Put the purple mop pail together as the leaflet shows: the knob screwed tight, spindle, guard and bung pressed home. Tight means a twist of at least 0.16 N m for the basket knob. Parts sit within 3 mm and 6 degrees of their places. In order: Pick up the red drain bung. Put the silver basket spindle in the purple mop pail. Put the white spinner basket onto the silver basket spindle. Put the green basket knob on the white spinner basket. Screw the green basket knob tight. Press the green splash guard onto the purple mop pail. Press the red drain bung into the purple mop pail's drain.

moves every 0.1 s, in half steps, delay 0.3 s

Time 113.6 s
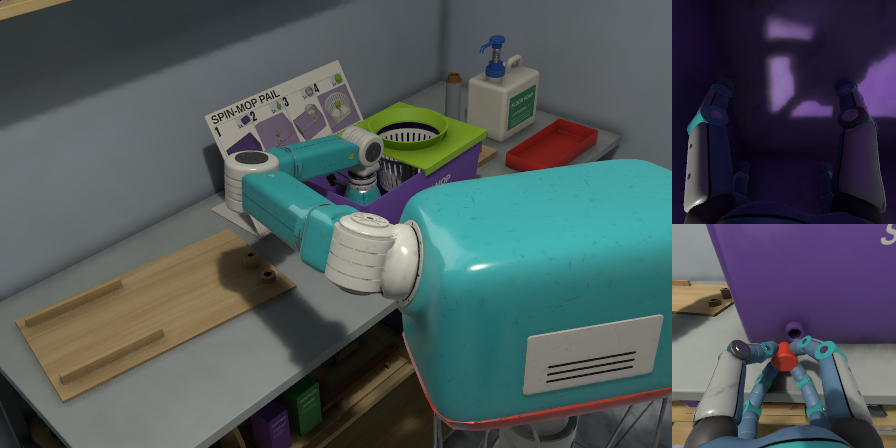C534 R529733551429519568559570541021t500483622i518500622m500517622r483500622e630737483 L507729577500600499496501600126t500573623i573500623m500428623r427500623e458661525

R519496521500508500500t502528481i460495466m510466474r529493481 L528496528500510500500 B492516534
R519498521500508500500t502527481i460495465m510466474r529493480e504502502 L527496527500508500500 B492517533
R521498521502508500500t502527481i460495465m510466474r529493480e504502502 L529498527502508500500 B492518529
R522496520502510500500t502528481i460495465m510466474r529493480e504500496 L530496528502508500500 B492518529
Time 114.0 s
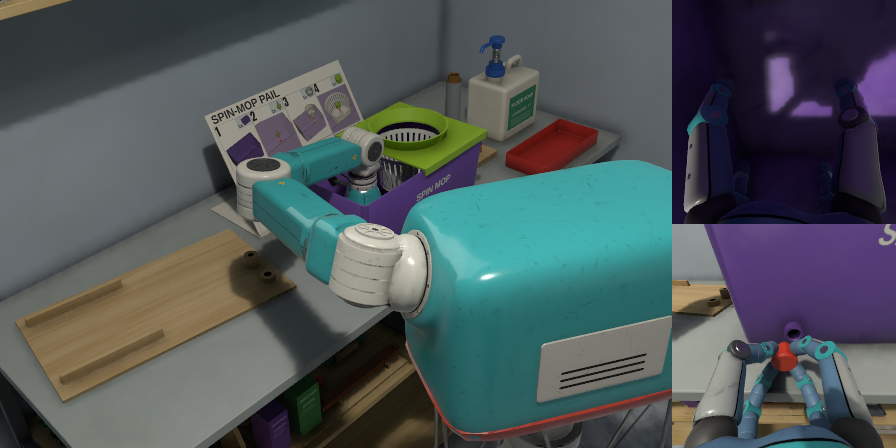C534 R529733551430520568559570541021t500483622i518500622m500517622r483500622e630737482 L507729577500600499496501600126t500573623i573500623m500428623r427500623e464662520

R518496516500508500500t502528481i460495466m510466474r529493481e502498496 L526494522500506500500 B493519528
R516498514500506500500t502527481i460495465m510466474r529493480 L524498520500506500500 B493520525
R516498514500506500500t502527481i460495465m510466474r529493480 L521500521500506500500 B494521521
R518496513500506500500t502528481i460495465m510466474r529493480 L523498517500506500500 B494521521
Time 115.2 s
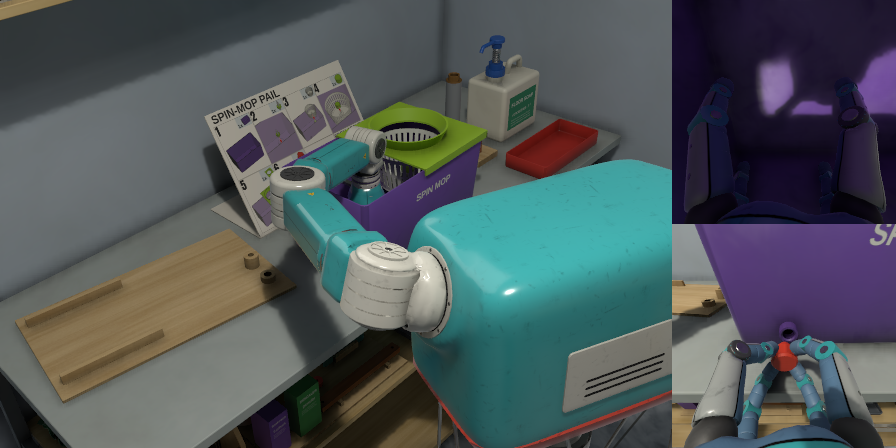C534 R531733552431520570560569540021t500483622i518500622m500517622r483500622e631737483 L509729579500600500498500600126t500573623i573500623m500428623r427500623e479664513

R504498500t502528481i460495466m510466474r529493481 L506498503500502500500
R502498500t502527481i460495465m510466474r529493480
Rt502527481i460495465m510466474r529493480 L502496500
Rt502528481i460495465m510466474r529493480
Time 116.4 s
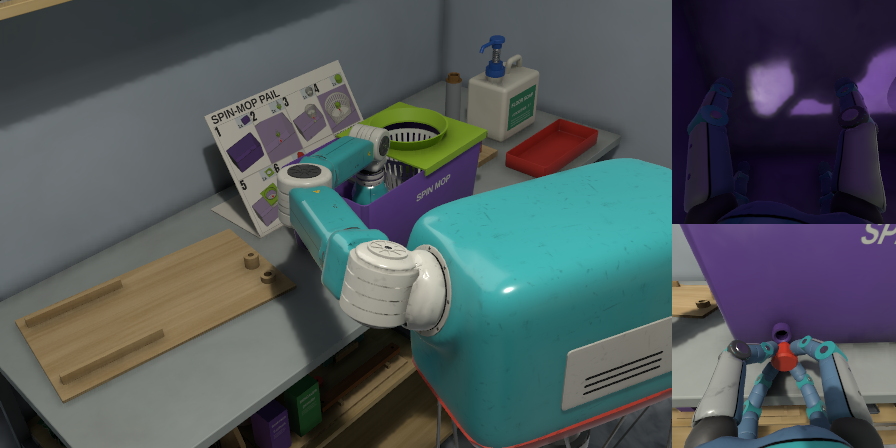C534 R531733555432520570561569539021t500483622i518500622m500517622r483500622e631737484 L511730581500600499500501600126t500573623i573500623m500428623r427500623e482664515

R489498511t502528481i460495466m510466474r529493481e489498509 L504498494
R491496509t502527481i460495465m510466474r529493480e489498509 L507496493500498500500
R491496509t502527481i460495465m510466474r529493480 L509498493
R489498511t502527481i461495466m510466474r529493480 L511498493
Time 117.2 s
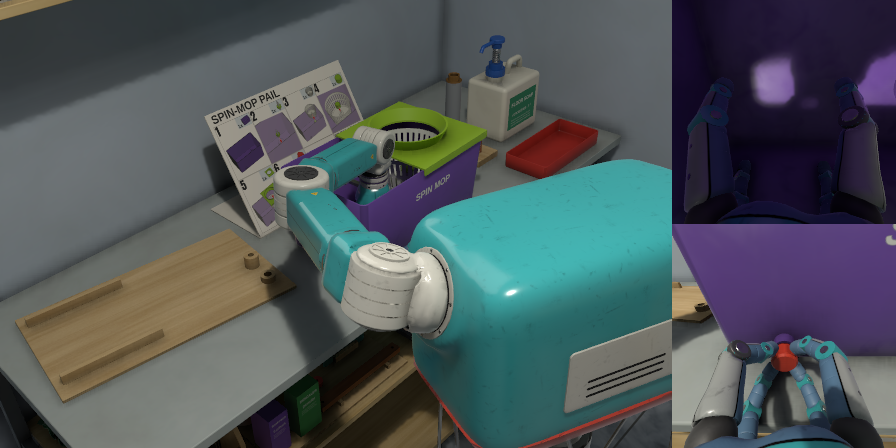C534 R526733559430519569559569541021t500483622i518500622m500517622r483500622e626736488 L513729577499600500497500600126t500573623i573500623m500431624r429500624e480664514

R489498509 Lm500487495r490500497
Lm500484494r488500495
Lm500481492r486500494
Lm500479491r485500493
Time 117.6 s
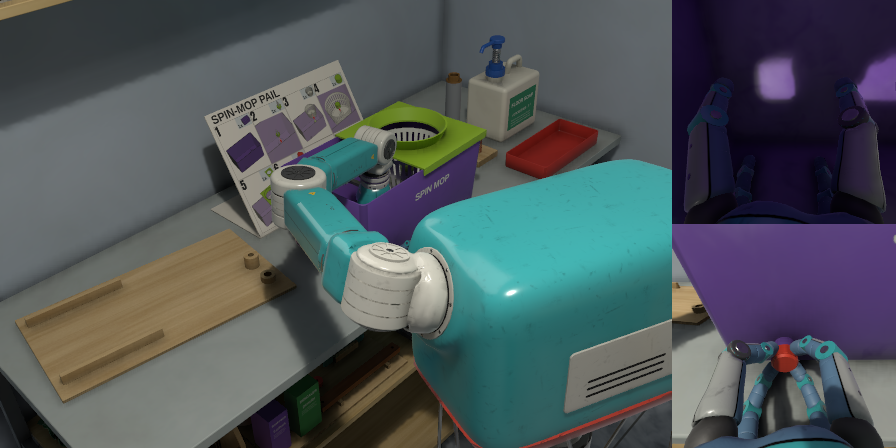C534 R525733560430519569559569541021t500483622i518500622m500517622r484500622e626736492 L513728577498600501496499600122t500573623i573500623m500438627r435500626e479663513

R491498507 Lm500477490r483500493
L521504488m500476489r481500492
R494498503 L513502491m500474488r480500491
R498498502e493498493 L504500498m500472487r478500490
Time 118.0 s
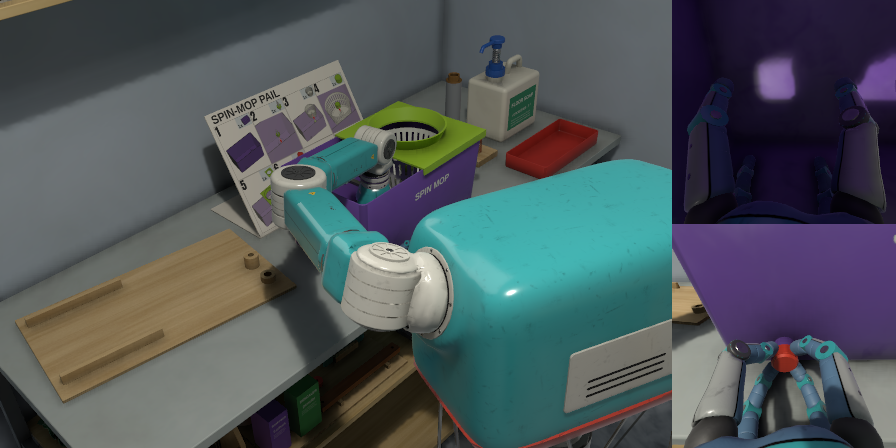C534 R525733560430519569559569541021t500483622i518500622m500517622r484500622e626736492 L513728577498600501496499600122t500573623i573500623m500438627r436500626e479663513

R500498498e495500490 L498492504m500472486r478500490
R504498496 L493482505m500476487r482500491
L493462507
Rt500523486i467500477m500468477r531500478 L491440507500500498500m500489492r493500495
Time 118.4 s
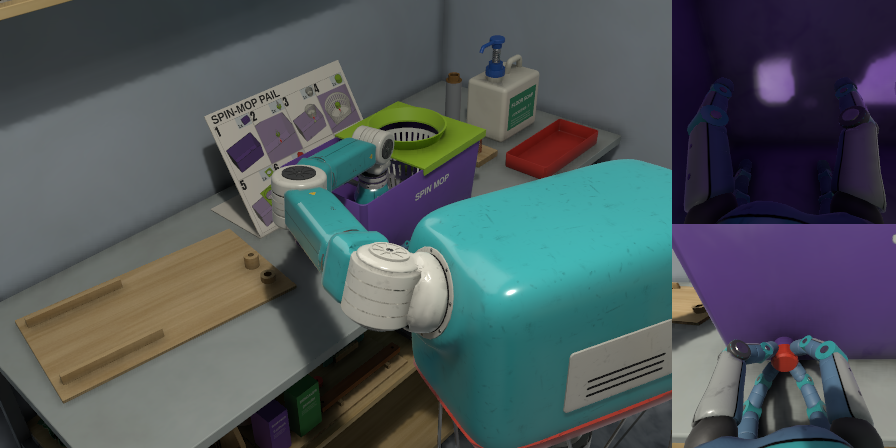C534 R525733560430519569559569541021t500483622i518500622m500517622r484500622e626736491 L512728578499600500497500600126t500573623i573500623m500428624r427500623e480663513

Rt500509496i486500494m500486494r514500494 L491422507m500496497r506500503
R502498498t500499500i501500500m500500501r499500500 L492410505m500508505r512500506
Rt500498500i501500500m500502500r498500500 L494400501m500515509r512500506
R502498496t500498499i502500499m500503499r498500499 L494392499m500515508r508500504
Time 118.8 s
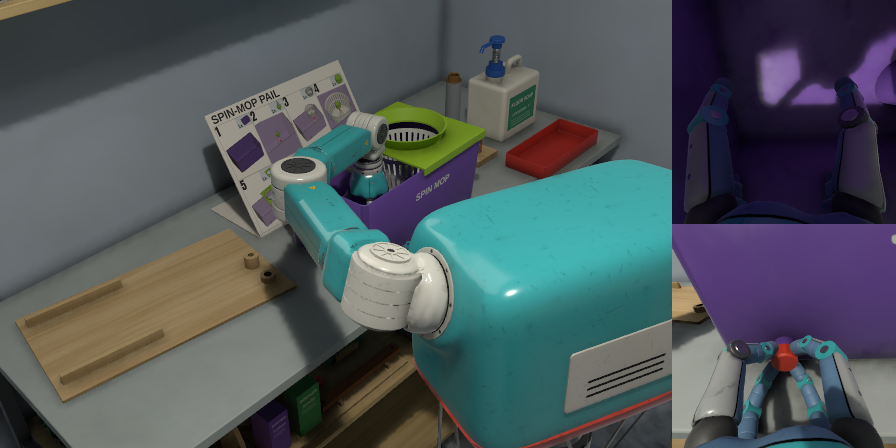C534 R526733559430519569559569541021t500483622i518500623m500517622r484500622e626737490 L510719579500600500497500600126t500573623i573500623m500410614r414500616e480660514

R509496491t500497499i503500499m500503499r497500499 L494388499m500511505
R518496481t500492500i508500500m500509500r491500500e510502473 L494390497
R531492471t500493501e515500449 L496392498
R540486461r493500501e520498433 L496398498
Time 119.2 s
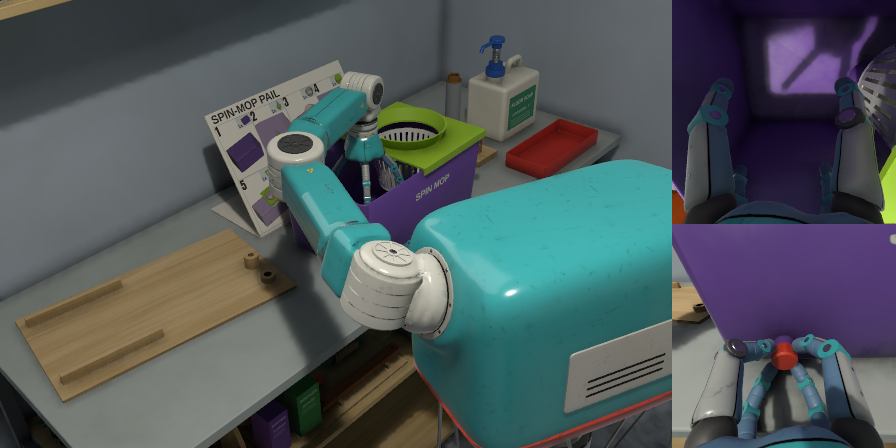C534 R526733559430519569559569541028t500479622i521500623m500520622r481500622e626737490 L508698580500600500497500600126t500573623i573500623m500423621r426500622e480649513

R546480460i502500500e522496430 L498418498
R546474462t500499500e525496442 L500442498
R539474467 L500468500
R530480475 L500488500
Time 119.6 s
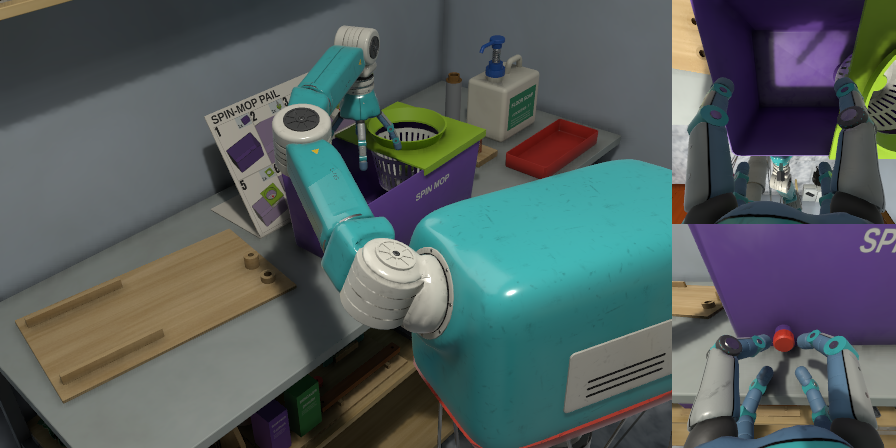C534 R532732554430519569559569541042t500473623i528500623m500528623r473500622e630737481 L507678580500600500497500600126t500573623i573500623m500427623r427500623e483637513

R517488485
hold
hold
hold
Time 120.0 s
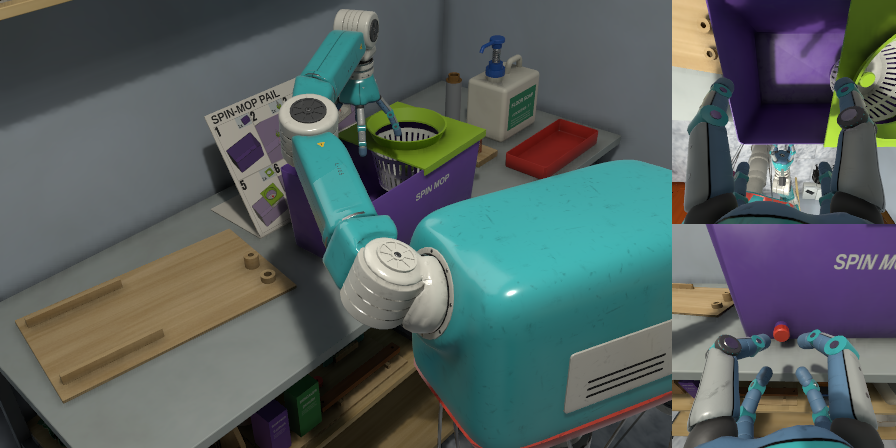C534 R541727546430519569559569541044t500472623i528500623m500529623r472500623e635736471 L507670580500600500497500600126t500573623i573500623m500427623r427500623e486633513

hold
hold
hold
hold
hold
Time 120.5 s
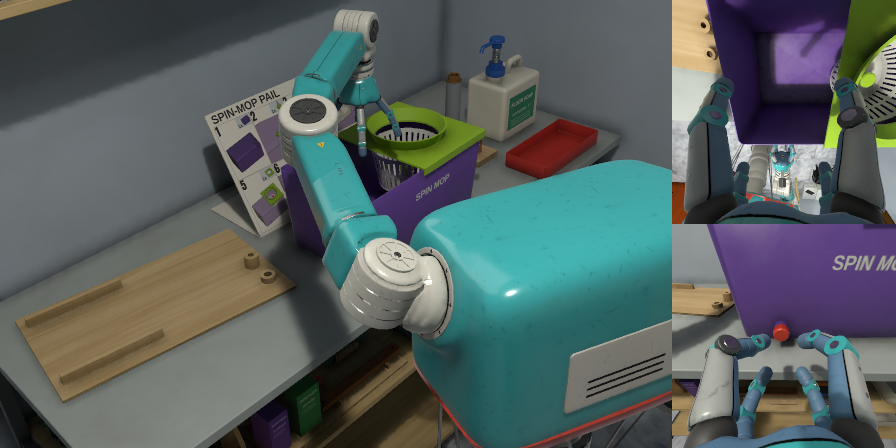C534 R541727546430519569559569541044t500472623i528500623m500529623r472500623e636736471 L507670580500600500497500600126t500573623i573500623m500427623r427500623e486633513

hold
hold
hold
hold
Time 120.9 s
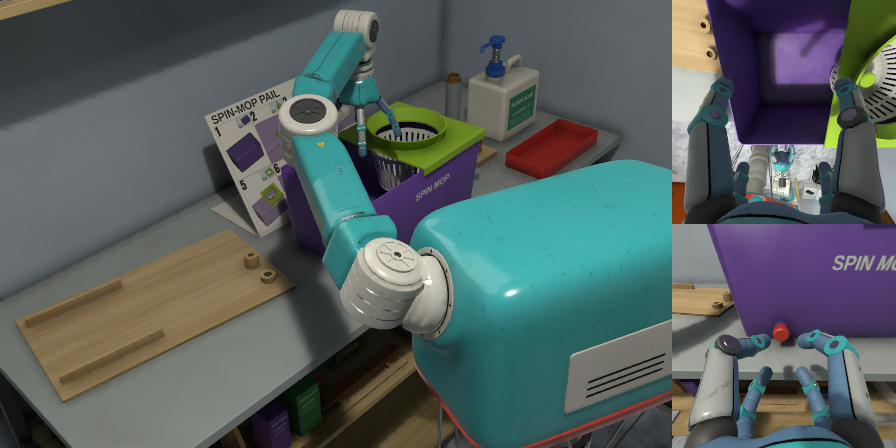C534 R541727546430519569559569541044t500472623i528500623m500529623r472500623e636736471 L507670580500600500497500600126t500573623i573500623m500427623r427500623e486633513

hold
hold
hold
hold
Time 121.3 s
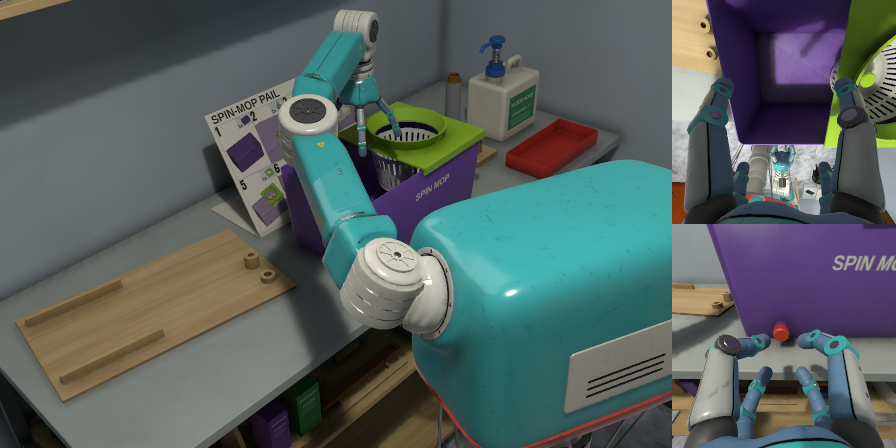C534 R541727546430519569559569541044t500472623i528500623m500529623r472500623e636736471 L507670580500600500497500600126t500573623i573500623m500427623r427500623e486633513

hold
hold
hold
hold
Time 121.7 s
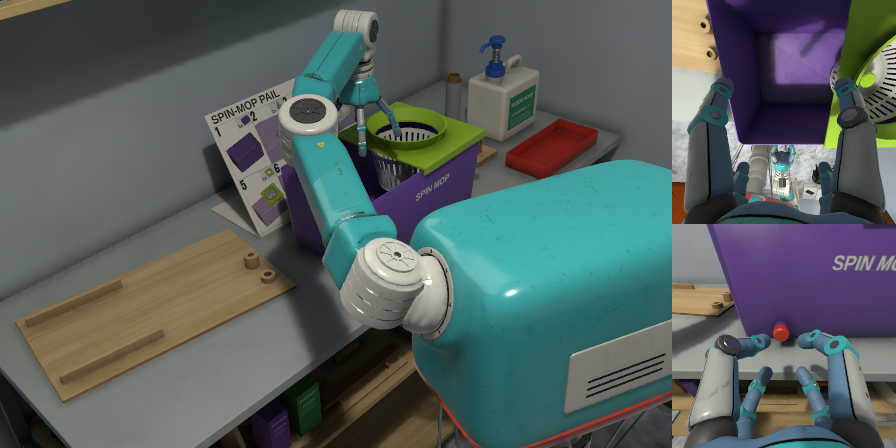C534 R541727546430519569559569541044t500472623i528500623m500529623r472500623e636736471 L507670580500600500497500600126t500573623i573500623m500427623r427500623e486633513

done
